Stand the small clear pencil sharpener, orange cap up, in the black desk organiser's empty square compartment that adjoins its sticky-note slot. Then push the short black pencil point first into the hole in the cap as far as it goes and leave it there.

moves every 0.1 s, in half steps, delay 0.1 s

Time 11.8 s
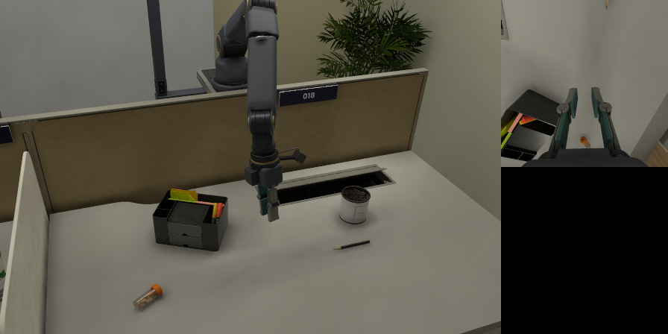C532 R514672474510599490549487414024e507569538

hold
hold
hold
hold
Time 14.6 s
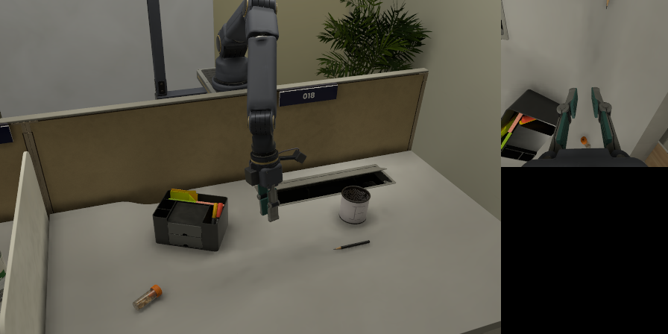C532 R514672474510599490549487414024e507569538

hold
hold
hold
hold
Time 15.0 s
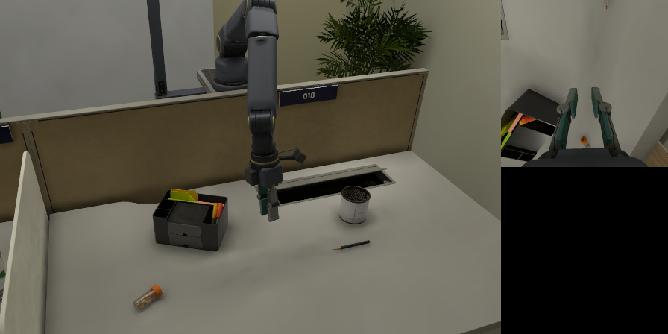C532 R514672474510599490549487414024e507569538

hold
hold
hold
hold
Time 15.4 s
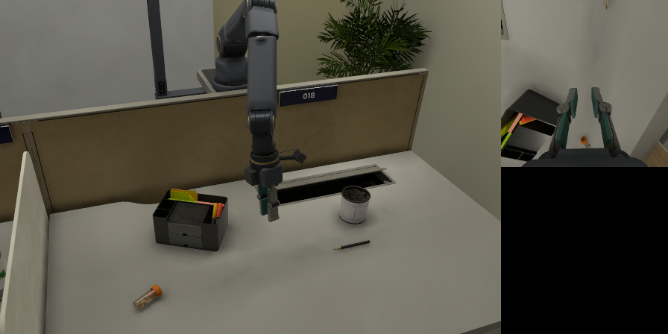C532 R514672474510599490549487414024e507569538

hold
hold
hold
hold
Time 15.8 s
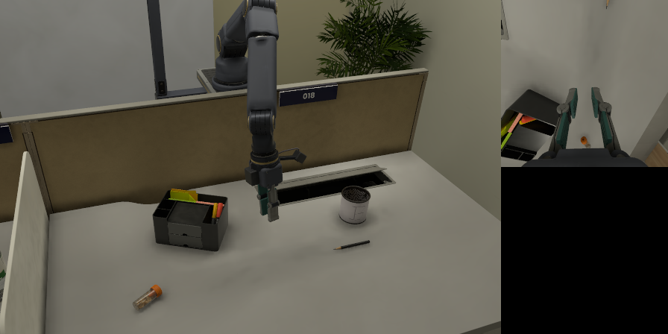C532 R514672474510599490549487414024e507569538

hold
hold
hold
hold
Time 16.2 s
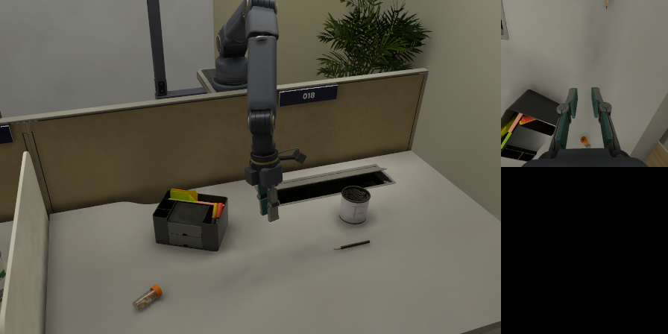C532 R514672474510599490549487414024e507569538

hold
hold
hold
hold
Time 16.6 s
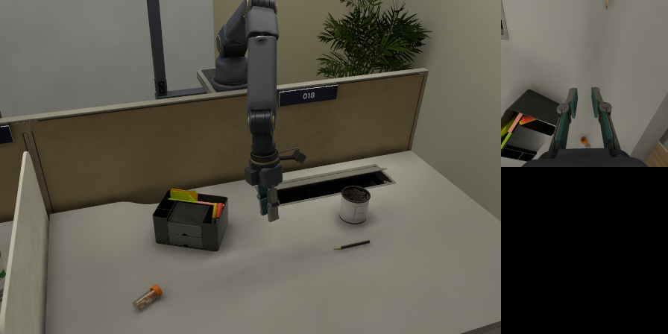C532 R514672474510599490549487414024e507569538

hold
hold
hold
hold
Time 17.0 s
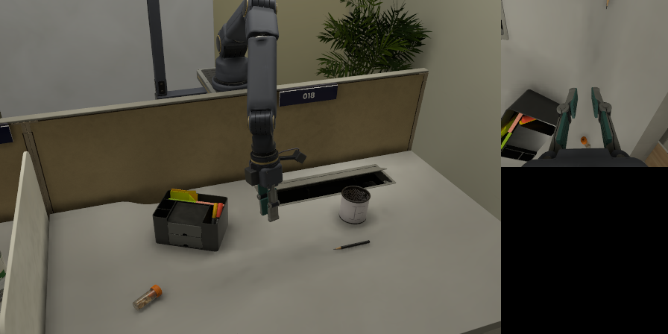C532 R514672474510599490549487414024e507569538

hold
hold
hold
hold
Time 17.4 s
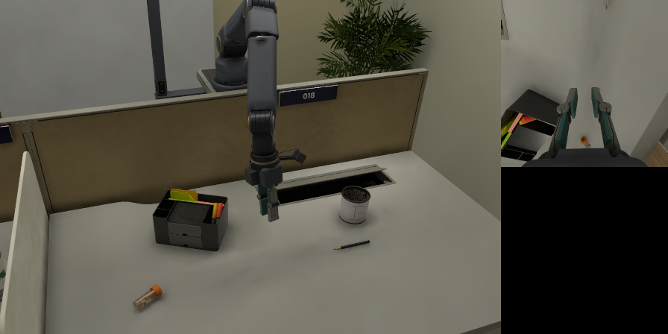C532 R514672474510599490549487414024e507569538

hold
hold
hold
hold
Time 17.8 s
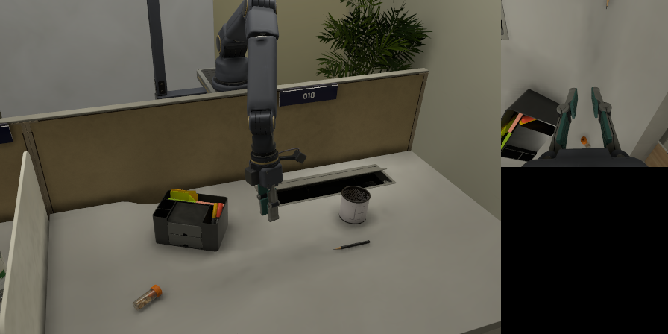C532 R514672474510599490549487414024e507569538

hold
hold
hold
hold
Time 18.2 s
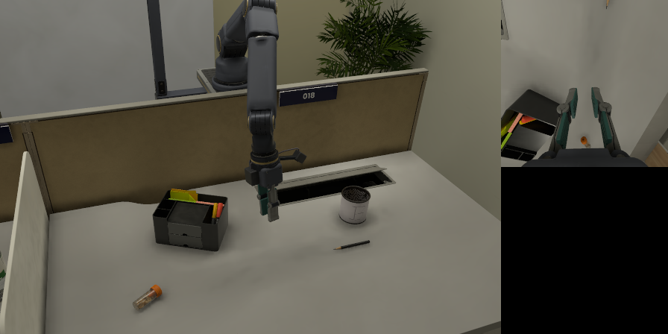C532 R514672474510599490549487414024e507569538

hold
hold
hold
hold
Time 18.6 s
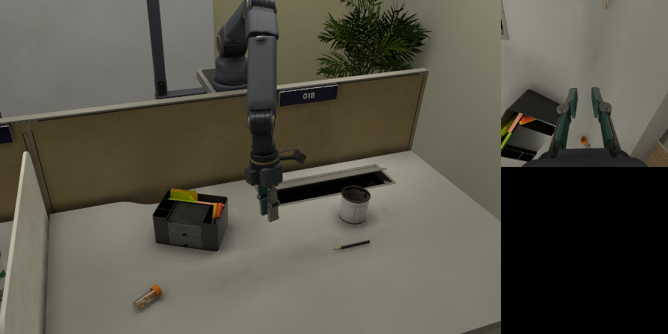C532 R514672474510599490549487414024e507569538

hold
hold
hold
hold
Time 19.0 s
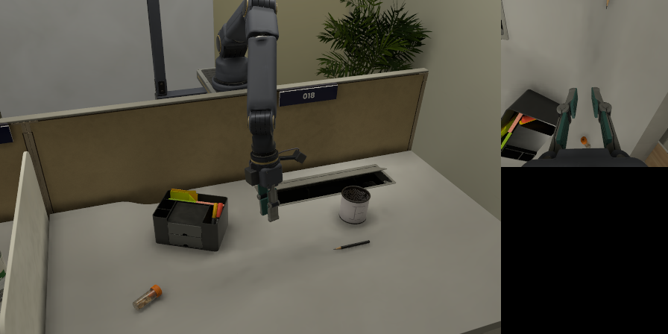C532 R514672474510599490549487414024e507569538

hold
hold
hold
hold
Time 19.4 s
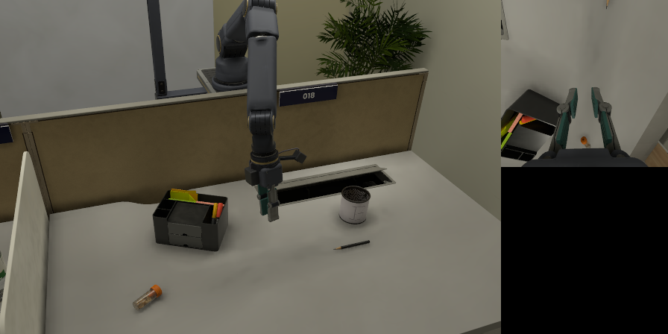C532 R514672474510599490549487414024e507569538

hold
hold
hold
hold
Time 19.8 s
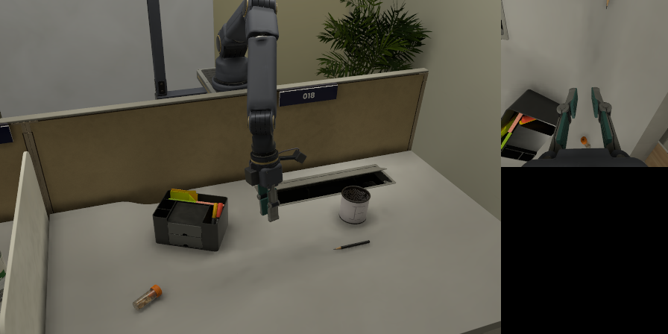C532 R514672474510599490549487414024e507569538

hold
hold
hold
hold
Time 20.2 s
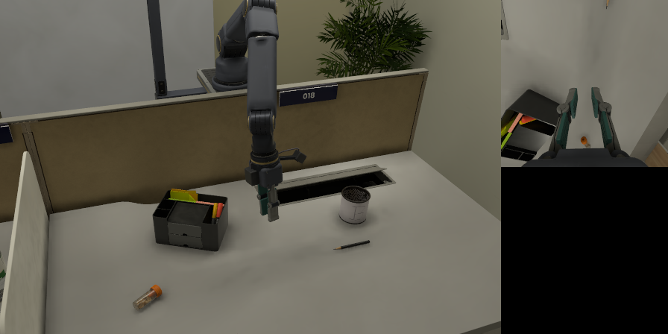C532 R514672474510599490549487414024e507569538

hold
hold
hold
hold
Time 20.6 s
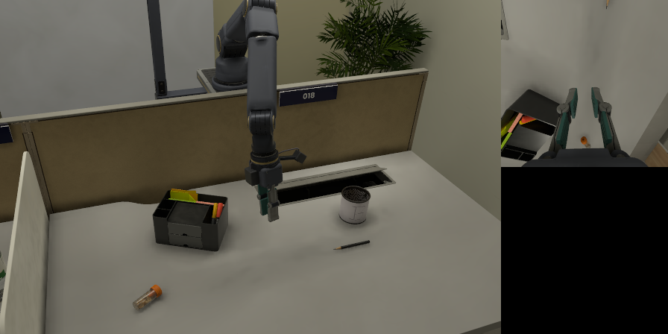C532 R514672474510599490549487414024e507569538

hold
hold
hold
hold
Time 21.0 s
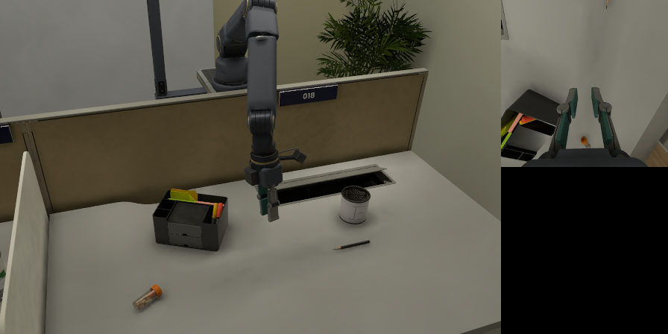C532 R514672474510599490549487414024e507569538

hold
hold
hold
hold
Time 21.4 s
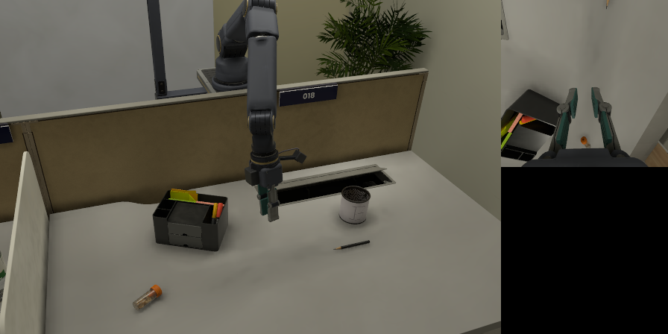C532 R514672474510599490549487414024e507569538

hold
hold
hold
hold
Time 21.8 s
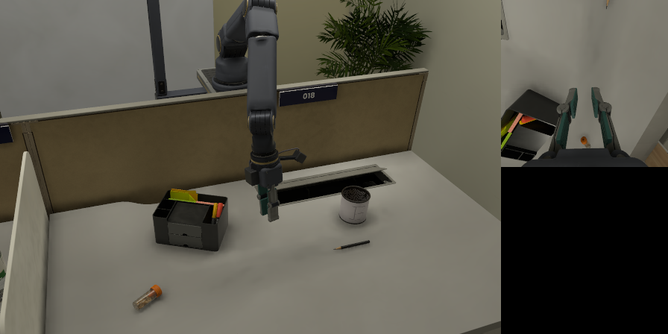C532 R514672474510599490549487414024e507569538

hold
hold
hold
hold
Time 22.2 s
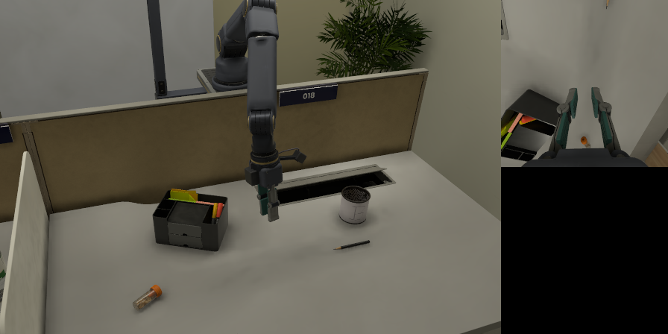C532 R514672474510599490549487414024e507569538

hold
hold
hold
hold
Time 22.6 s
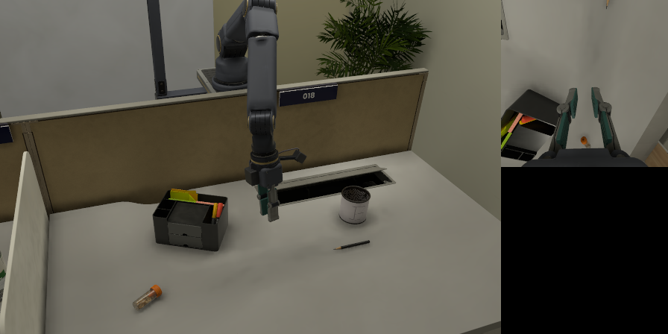C532 R514672474510599490549487414024e507569538

hold
hold
hold
hold
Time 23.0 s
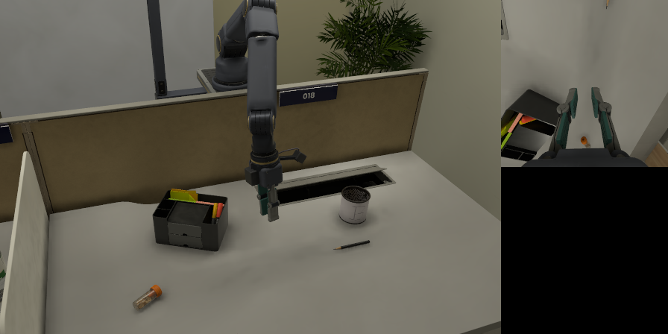C532 R514672474510599490549487414024e507569538

hold
hold
hold
hold
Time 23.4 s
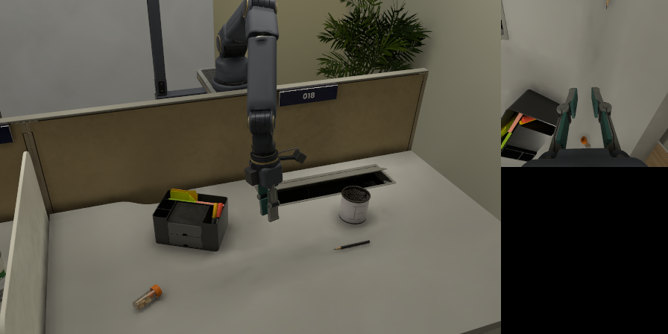C532 R514672474510599490549487414024e507569538

hold
hold
hold
hold
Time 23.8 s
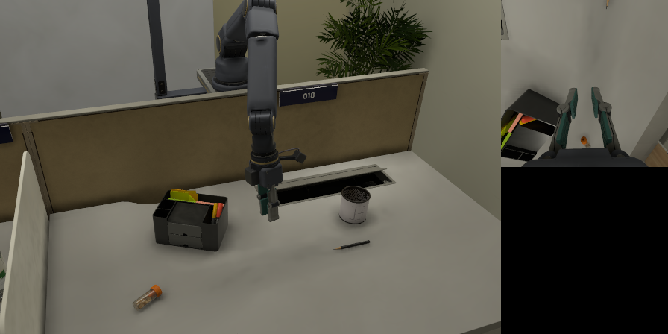C532 R514672474510599490549487414024e507569538

hold
hold
hold
hold
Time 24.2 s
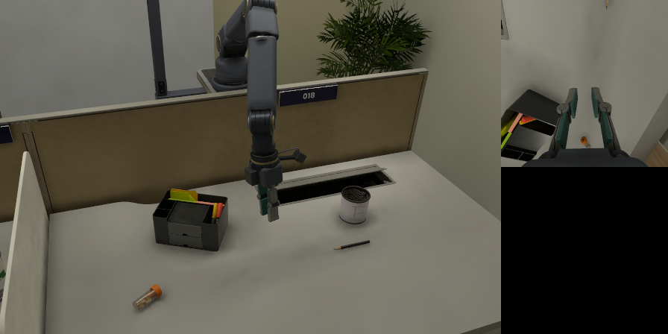C532 R514672474510599490549487414024e507569538

hold
hold
hold
hold
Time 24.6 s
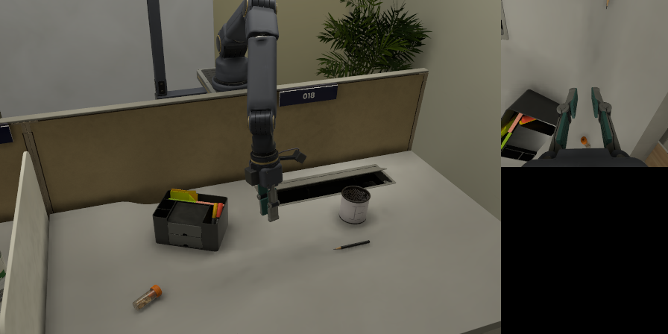C532 R514672474510599490549487414024e507569538

hold
hold
hold
hold
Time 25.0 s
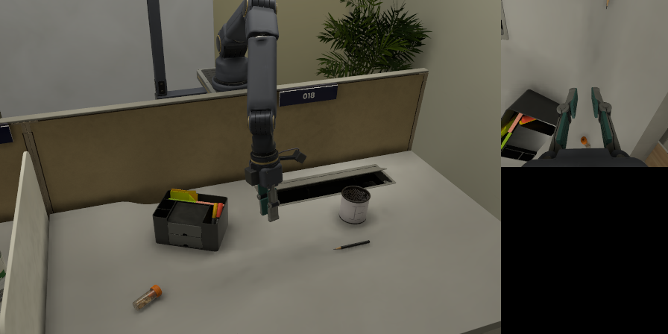C532 R514672474510599490549487414024e507569538

hold
hold
hold
hold
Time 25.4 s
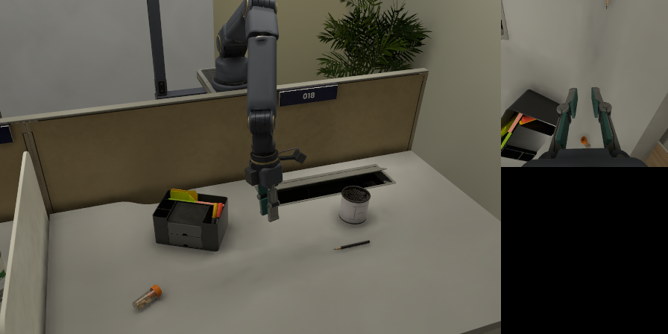C532 R514672474510599490549487414024e507569538

hold
hold
hold
hold
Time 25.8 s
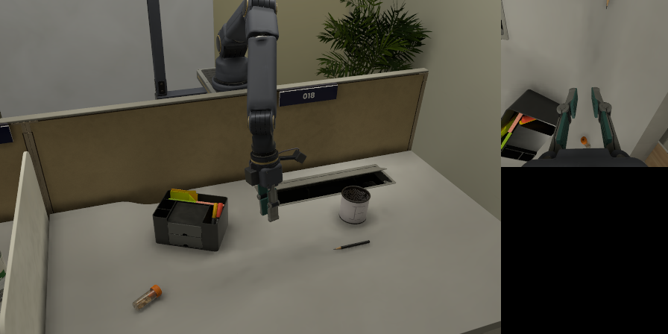C532 R514672474510599490549487414024e507569538

hold
hold
hold
hold
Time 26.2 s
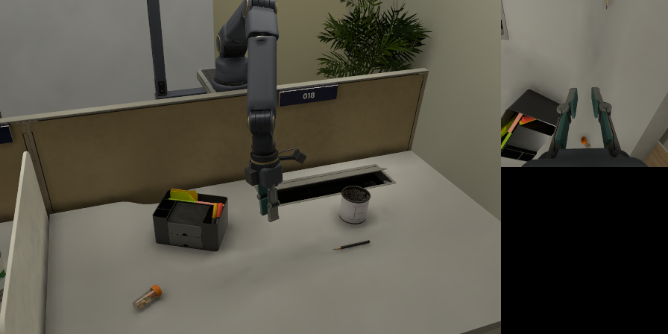C532 R514672474510599490549487414024e507569538

hold
hold
hold
hold
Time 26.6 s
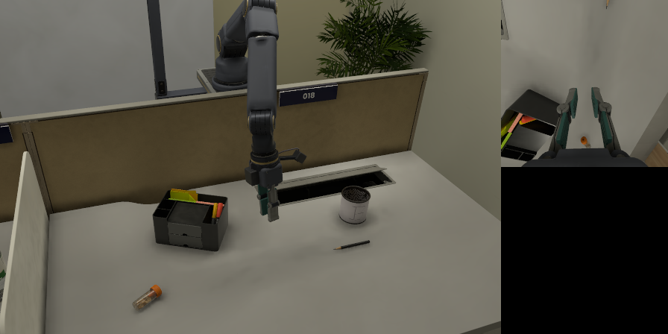C532 R514672474510599490549487414024e507569538

hold
hold
hold
hold
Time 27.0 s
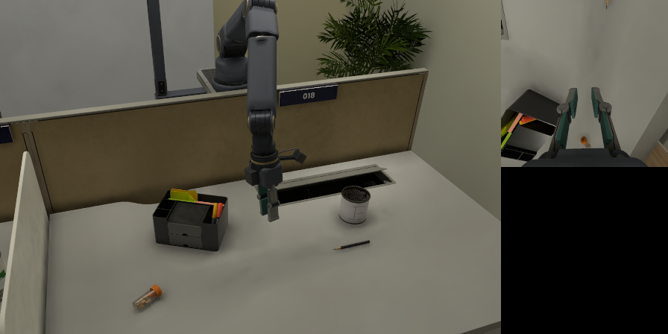C532 R514672474510599490549487414024e507569538

hold
hold
hold
hold
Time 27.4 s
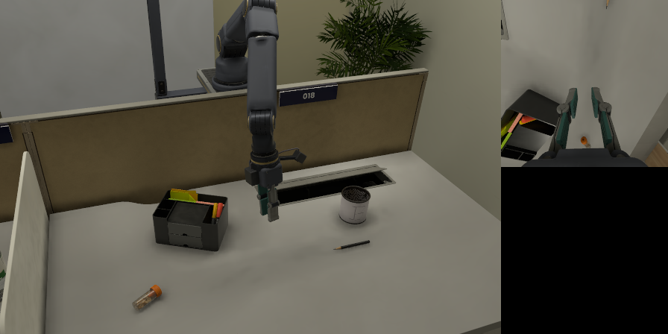C532 R514672474510599490549487414024e507569538

hold
hold
hold
hold
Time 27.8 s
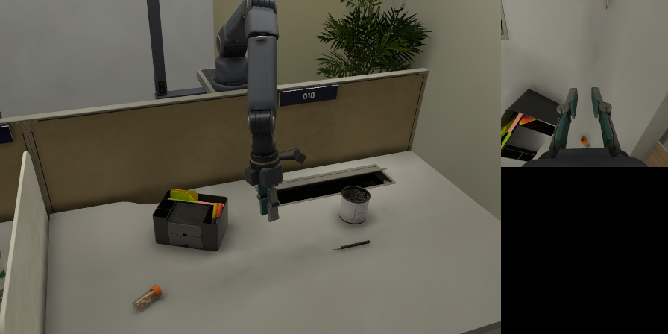C532 R514672474510599490549487414024e507569538

hold
hold
hold
hold
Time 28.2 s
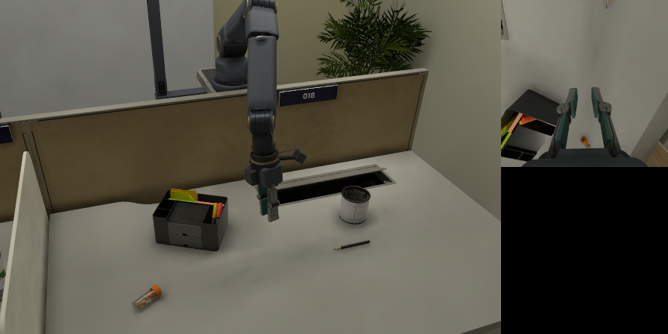C532 R514672474510599490549487414024e507569538

hold
hold
hold
hold
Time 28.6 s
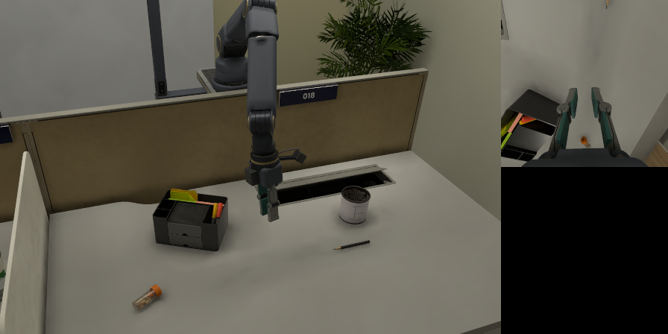C532 R514672474510599490549487414024e507569538

hold
hold
hold
hold
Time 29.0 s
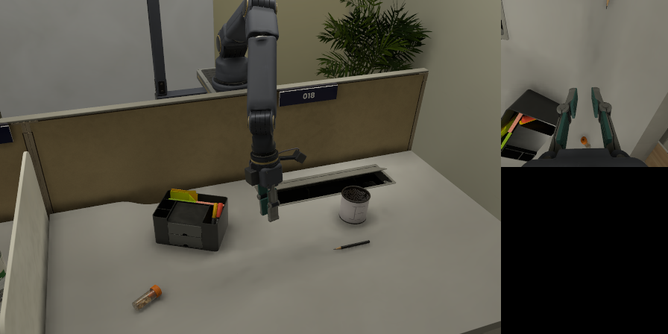C532 R514672474510599490549487414024e507569538

hold
hold
hold
hold
